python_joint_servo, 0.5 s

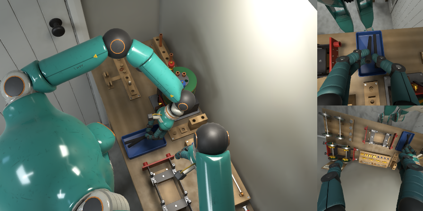R joints 126 98 -73 120 129 -109 -34, 295 -303 404, 1 -1 -100, 0 100 -1, 126, tips 0 -75 146, 12 74 147, -12 74 147. L joints 121 15 -120 77 -31 76 124, 343 -13 99, -49 21 -85, 39 92 0, 5, tips 0 12 145, 12 -9 146, -12 -12 147. Torso joints 472. Base. Camera 30 -445 1277, 31 38 -87, 80 -61 2
right.servo_j([2.199, 1.716, -1.275, 2.103, 2.243, -1.905, -0.588])
right.gripper.move(0.126)
right.move_thumb(0.000, -0.075, 0.146)
right.move_index(0.012, 0.074, 0.147)
right.move_middle(-0.012, 0.074, 0.147)
left.servo_j([2.114, 0.263, -2.099, 1.347, -0.546, 1.332, 2.161])
left.gripper.move(0.005)
left.move_thumb(0.000, 0.012, 0.145)
left.move_index(0.012, -0.009, 0.146)
left.move_middle(-0.012, -0.012, 0.147)
torso.move(0.472)
base.move(0.000, 0.000, 0.000)

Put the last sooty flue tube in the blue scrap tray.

left.servo_j([1.941, 0.106, -2.129, 0.995, -0.560, 1.487, 2.054])
left.move_index(0.012, -0.011, 0.147)
left.move_middle(-0.012, -0.010, 0.146)
